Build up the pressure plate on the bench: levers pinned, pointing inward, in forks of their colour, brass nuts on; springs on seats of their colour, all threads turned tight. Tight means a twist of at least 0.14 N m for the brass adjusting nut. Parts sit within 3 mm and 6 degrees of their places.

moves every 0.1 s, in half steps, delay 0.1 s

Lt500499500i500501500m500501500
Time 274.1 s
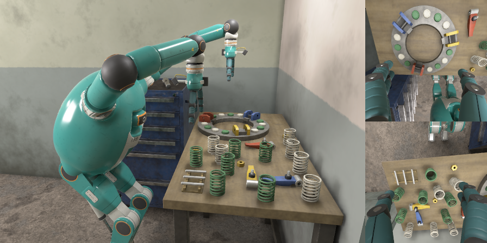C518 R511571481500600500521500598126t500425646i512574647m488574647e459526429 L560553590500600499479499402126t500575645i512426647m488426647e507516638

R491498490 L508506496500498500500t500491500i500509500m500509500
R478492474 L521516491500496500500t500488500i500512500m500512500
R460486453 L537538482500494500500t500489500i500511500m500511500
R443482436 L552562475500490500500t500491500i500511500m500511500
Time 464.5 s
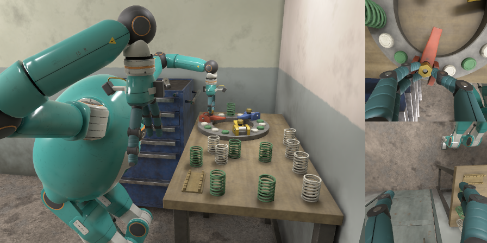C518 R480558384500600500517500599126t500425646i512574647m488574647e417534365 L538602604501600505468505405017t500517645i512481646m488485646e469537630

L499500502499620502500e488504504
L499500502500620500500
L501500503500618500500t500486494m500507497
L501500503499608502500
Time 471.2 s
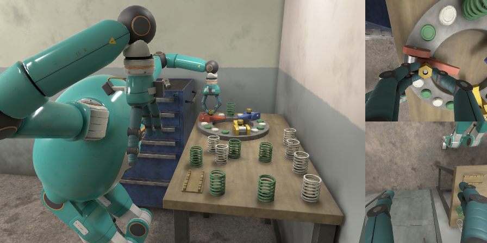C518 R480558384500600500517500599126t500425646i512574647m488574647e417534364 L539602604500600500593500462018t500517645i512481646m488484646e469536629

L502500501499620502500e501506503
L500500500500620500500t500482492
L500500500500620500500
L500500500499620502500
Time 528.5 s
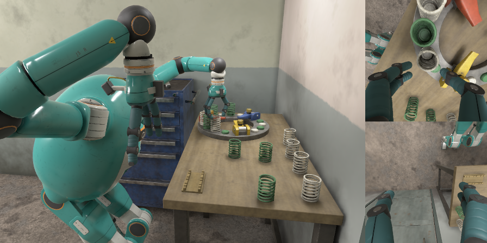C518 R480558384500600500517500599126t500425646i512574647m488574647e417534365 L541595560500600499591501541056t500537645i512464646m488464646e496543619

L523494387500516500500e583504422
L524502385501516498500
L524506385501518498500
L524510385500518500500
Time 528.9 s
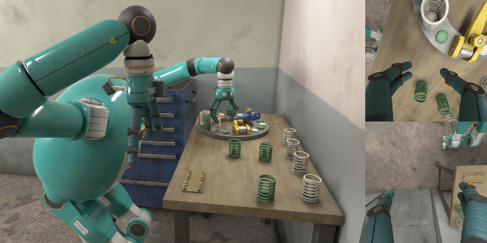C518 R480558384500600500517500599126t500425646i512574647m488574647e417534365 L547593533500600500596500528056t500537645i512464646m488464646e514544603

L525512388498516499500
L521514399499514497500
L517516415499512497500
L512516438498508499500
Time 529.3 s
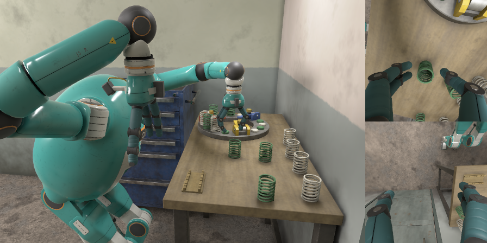C518 R480558384500600500517500599126t500425646i512574647m488574647e417534365 L552596510500600500599500517056t500537645i512464646m488464646e526547582

L508516462500506500500
L504510482e504498484
hold
hold
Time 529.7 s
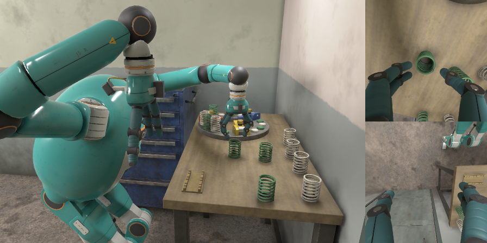C518 R480558384500600500517500599126t500425646i512574647m488574647e417534365 L553598503500600500599500513056t500537645i512464646m488464646e529548573

hold
L499512502t500498500i500502500m500502500
L499526502t500494500i500504500m500504500
L499534502498498499500t500498500i500502500m500502500
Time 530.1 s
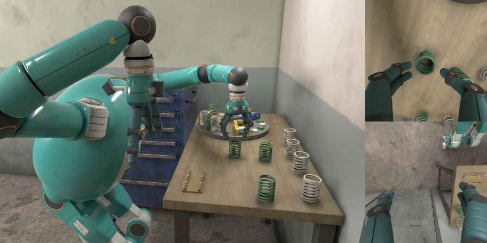C518 R480558384500600500517500599126t500425646i512574647m488574647e417534365 L553599503500600500599500513056t500537645i512464646m488464646e529548573

L499536502t500492499i500507500m500507500
L499530502t500502500i500499500m500500501
L500520500
L500510500i500497500
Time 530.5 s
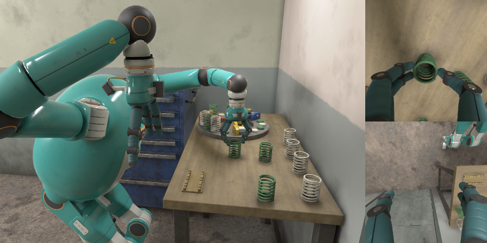C518 R480558384500600500517500599126t500425646i512574647m488574647e417534365 L553607503501600499599500514047t500532645i512468646m488468647e529552574

Lm500499500
L500500500
hold
Lt500496500i500504500m500505499
Lt500495500
Li500505500m500505500
Lt500499500i500501500m500500501
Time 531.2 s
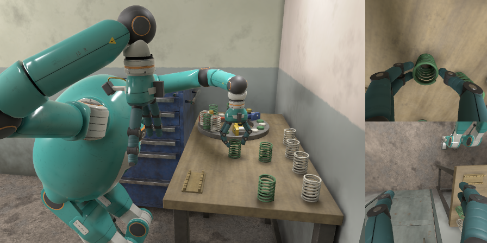C518 R480558384500600500517500599126t500425646i512574647m488574647e417534365 L553608503501600499599500514047t500533645i512468646m488469646e529552574

Lt500488497i500509498m500509498
Lt500475491i500518495m500520494
L499498502t500466486i500526492m500527491
L500484513500496500500t500470488i500523493m500525492
L500468530500490500500t500471489i500524493
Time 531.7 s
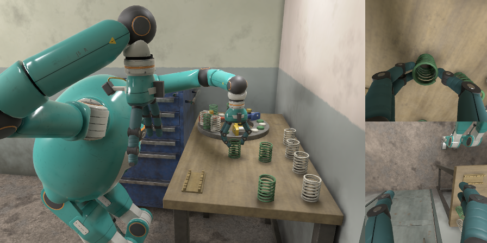C518 R480558384500600500517500599126t500425646i512574647m488574647e417534365 L553607504500600499599500514040t500528644i512471646m488471646e529552575

L499454555500482500500t500473490i500522494m500524493
L498444580500474500500t500475491i500521494m500522493
L498438596500468500500t500476492i500520495m500521494
L496438601500466500500t500477492i500519495
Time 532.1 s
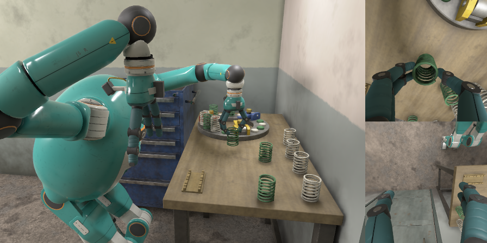C518 R480558384500600500517500599126t500425646i512574647m488574647e417534365 L553597517501600499595499530040t500529644i512471646m488471646e525548584

L498442602502464501500m500520494
L499450604502464501500i500518495
L498466608500464500500t500478493m500519495e441480572
L496490607499466502500e438486569
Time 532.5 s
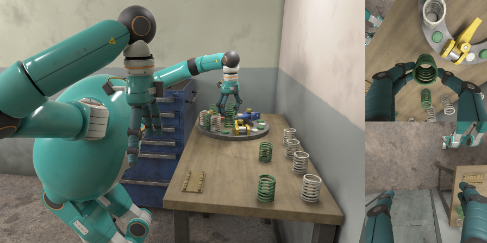C518 R480558384500600500517500599126t500425646i512574647m488574647e417534365 L552586540501600499584499554040t500529644i512471646m488471646e515543601

L496526584501470503500
L499556555502476501500
L501556526500484500500
L501540509500490500500
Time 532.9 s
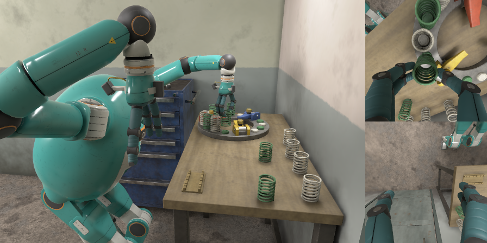C518 R480558384500600500517500598126t500425646i512574647m488574647e417534365 L552593556500600500571500570041t500529645i512471646m488471646e504542613

L499520502
hold
hold
hold
L501510498t500479494i500517496
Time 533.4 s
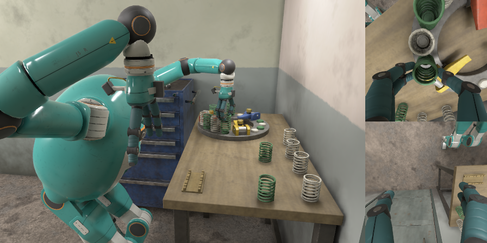C518 R480558384500600500517500599126t500425646i512574647m488574647e417534365 L552597557500600500569500573041t500529645i512471646m488471646e503544614

L499522497498498499500
L498524499
L499516502i500516496m500518495
L500508500t500480493i500515496m500517495
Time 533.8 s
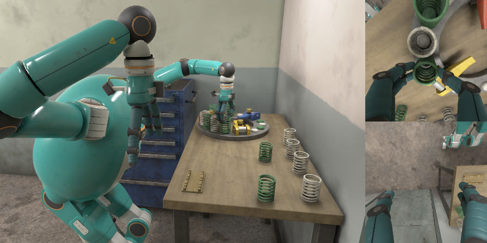C518 R480558384500600500517500599126t500425646i512574647m488574647e417534365 L551600556501600499568500573041t500529645i512471646m488472646e503545614

Lt500480494m500516496
Lt500481495i500514497
hold
L500502500t500486496i500511498m500512497
L500504500t500495499i500504499m500504499
Lt500501500i500499500m500499500
Lt500502500i500498500m500498500
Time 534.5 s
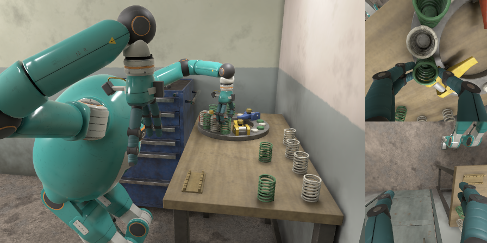C518 R480558384500600500517500599126t500425646i512574647m488574647e417534365 L552601556501600499568500573042t500530645i512471646m488471646e503545614

L499502502t500503500i500497500m500497500
L500498500t500504500i500496500m500496500
L500490500t500506500i500494500m500494500
L500474500i500496500
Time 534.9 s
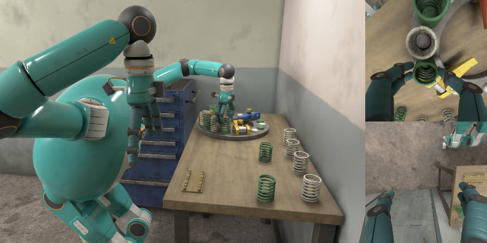C518 R480558384500600500517500599126t500425646i512574647m488574647e417534365 L551601556501600499568500573049t500534645i512467646m488467646e503545614

L502460494t500503500m500497500
L510454457500504500500
L519456415500508500500
L524468390502510501500e570490417
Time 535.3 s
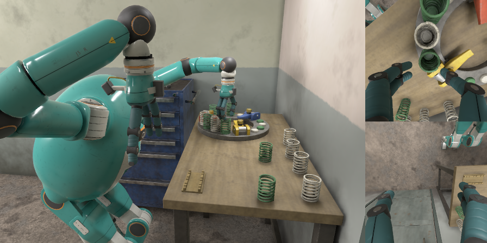C518 R480558384500600500517500598126t500425646i512574647m488574647e417534365 L553593550501600499570500572056t500537645i512464646m488464646e506544612

L524480379502510501500
L525486377501510498500
L524490379501510498500
L523494387500510500500
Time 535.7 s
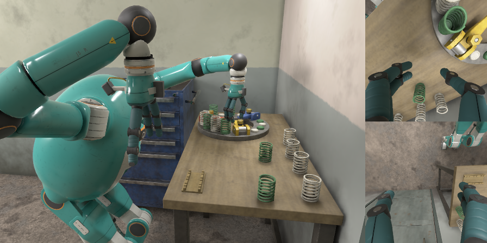C518 R480558384500600500517500599126t500425646i512574647m488574647e417534365 L558588524501600500575500566056t500537645i512464646m488464646e521543592

L520500401500508500500
L516508429500506500500
L510512457
L503508480499502497500
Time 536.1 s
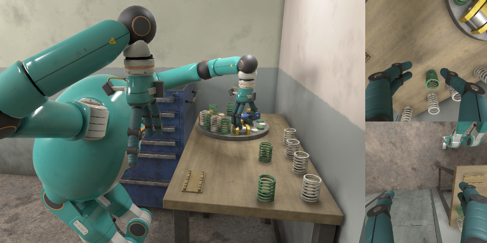C518 R480558384500600500517500599126t500425646i512574647m488574647e417534365 L562589505500600500579500562056t500537645i512464646m488464646e528543572

L500502494
hold
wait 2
B501500499
B502501492
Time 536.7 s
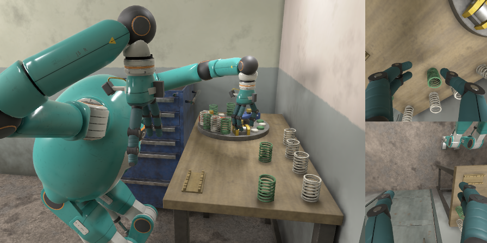C518 R480558384500600500517500599126t500425646i512574647m488574647e417534365 L562589504501600500579499562056t500537645i512464646m488464646e529544570

B505502479
B509502464
B513503451
B515504441
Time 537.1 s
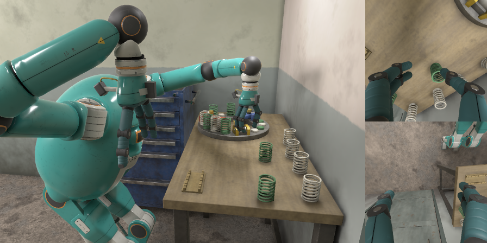C518 R475558381500600500523500597126t500425646i512574647m488574647e411534365 L564589496501600500582499557056t500537645i512464646m488464646e535544563

B517504434
B518504429
B518504428
B518504430
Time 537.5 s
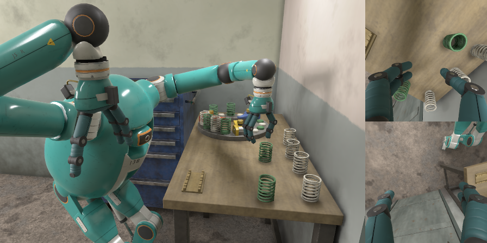C518 R458558372500600500541500591126t500425646i512574647m488574647e392534369 L568589467501600500592499540056t500537645i512464646m488464646e552544539

B516504436
B514503445
B511503457
B507502470
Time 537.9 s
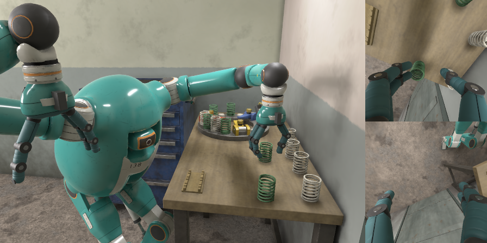C518 R440558367500600500558500581126t500425646i512574647m488574647e374534377 L566589439501600500598499521056t500537645i512464646m488464646e564544513

B504501484
hold
hold
hold
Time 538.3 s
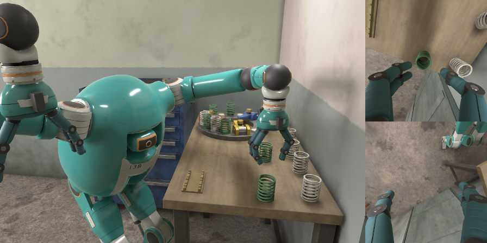C518 R434558366500600500563500578126t500425646i512574647m488574647e369534380 L564589430501600500599499515056t500537645i512464646m488464646e567544504

hold
hold
L498520493
L494538487500502500500
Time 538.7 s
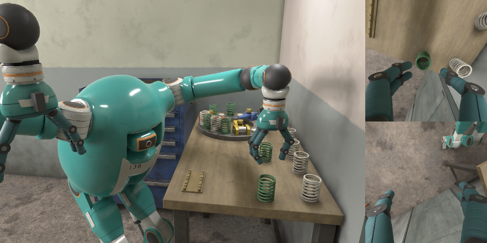C518 R434558366500600500563500578126t500425646i512574647m488574647e369534380 L564589431501600499599499516056t500537645i512464646m488464646e567544504

L496544488502504501500
L498538495
L499522497
hold
